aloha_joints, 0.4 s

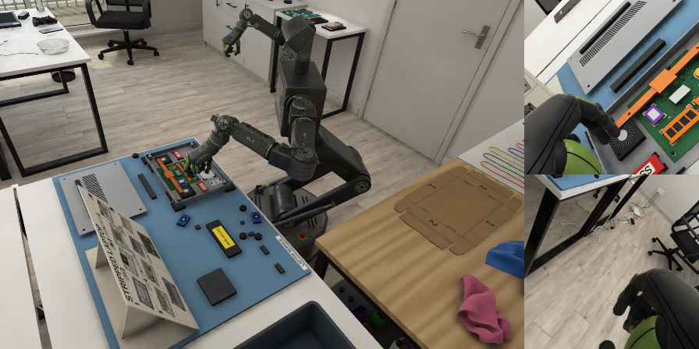R joints 98 105 -69 103 118 -89 -36, 303 -478 207, 0 0 -100, 76 64 0, 17, tips 17 24 107, 17 70 108, 7 43 74, -10 40 66, -21 39 59. L joints 89 84 -83 125 61 -77 63, 430 378 99, 1 0 -100, -94 -33 -1, 42, tips 15 -19 124, 23 -76 125, 6 -76 125, -10 -40 66, -22 -39 59. Torso joints 255. Base. Camera 333 1417 954, -10 -76 -64, -99 7 7
[1.558, 1.469, -1.448, 2.179, 1.061, -1.341, 1.094, 0.44, 0.015, -0.019, 0.124, 0.023, -0.076, 0.125, 0.006, -0.076, 0.125, -0.010, -0.040, 0.066, -0.022, -0.039, 0.059, 1.703, 1.831, -1.203, 1.792, 2.065, -1.548, -0.623, 0.18, 0.017, 0.024, 0.107, 0.017, 0.070, 0.108, 0.007, 0.043, 0.074, -0.010, 0.040, 0.066, -0.021, 0.039, 0.059, 0.255, 0.000, 0.000, 0.000]

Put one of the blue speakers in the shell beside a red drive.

[1.585, 1.932, -1.462, 2.250, 1.280, -1.136, 0.627, 0.33, 0.015, -0.025, 0.124, 0.024, -0.072, 0.125, 0.006, -0.073, 0.125, -0.010, -0.040, 0.065, -0.021, -0.039, 0.059, 1.703, 1.832, -1.205, 1.794, 2.064, -1.546, -0.624, 0.18, 0.017, 0.024, 0.107, 0.018, 0.069, 0.108, 0.007, 0.043, 0.074, -0.010, 0.040, 0.065, -0.021, 0.039, 0.059, 0.256, 0.000, 0.000, 0.000]
